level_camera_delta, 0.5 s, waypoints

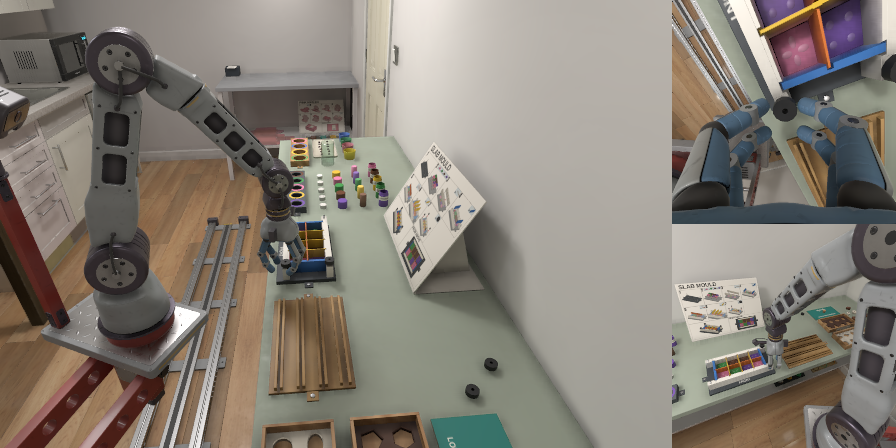R -147 644 896, 0 100 0, 97 0 -26, 30, tips 19 -23 147, 18 23 147, -18 23 147, -18 -23 147. Base. Camera 708, -1 50 86, 100 1 0

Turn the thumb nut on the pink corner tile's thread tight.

R500500497500496500489t500506500i500495500m500495500r500506500
